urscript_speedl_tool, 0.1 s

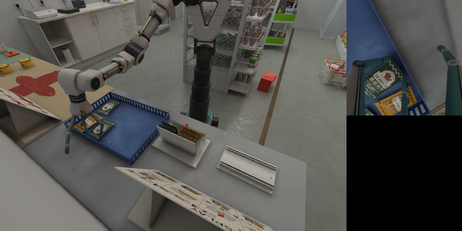R -419 590 496, -9 98 -18, -99 -10 -6, 126, tips 0 -50 200, 95 55 195, -42 25 201. Base. Camera 617, -2 68 74, 100 3 0

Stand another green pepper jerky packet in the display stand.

speedl(in_tool([0.005, 0.008, -0.109, -0.40, 0.64, 0.12]), a=5)
rq_move(94)
set_thumb([0.000, 0.000, 0.000])
set_index([0.000, 0.000, 0.000])
set_middle([0.000, 0.000, 0.000])
set_base([0.000, 0.000, 0.00])
